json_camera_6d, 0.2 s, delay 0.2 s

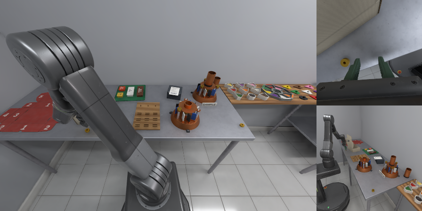R -387 132 717, 1 62 78, 95 23 -19, 43. Base. Head -6 42. Camera 646, 0 -74 -67
{"arm": {"position": [-0.387, 0.132, 0.717], "rotation": [0.301, -0.747, 0.593, 0.954, 0.232, -0.192], "gripper": 0.043}, "base": [0.000, 0.000, 0.000], "head": [-0.101, 0.738]}

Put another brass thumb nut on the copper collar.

{"arm": {"position": [-0.465, 0.134, 0.735], "rotation": [-0.001, -0.792, 0.610, 1.000, 0.002, 0.004], "gripper": 0.043}, "base": [0.000, 0.000, 0.000], "head": [-0.102, 0.738]}
